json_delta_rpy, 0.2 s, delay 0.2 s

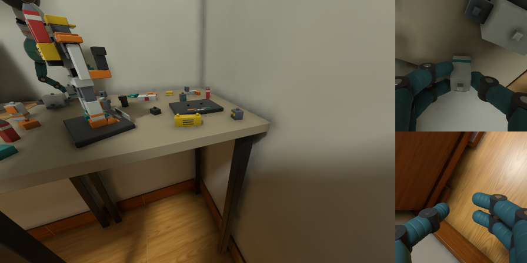R -127 -243 275, -62 -1 -78, 52 74 -42, 25, tips 0 -22 145, 12 21 147, -12 21 147. L 675 419 828, 30 17 -94, -62 78 -5, 16, tips 0 16 145, 12 -17 146, -12 -16 146. Base. Head -3 29. Camera 184 -4 918, 87 -4 -49, -4 -100 0

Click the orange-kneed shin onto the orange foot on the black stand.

{"left": {"position": {"x": -0.2, "y": -0.7, "z": -6.1}, "rotation": {"roll": 0.4, "pitch": 0.5, "yaw": 0.0}, "grip": 0.01}}
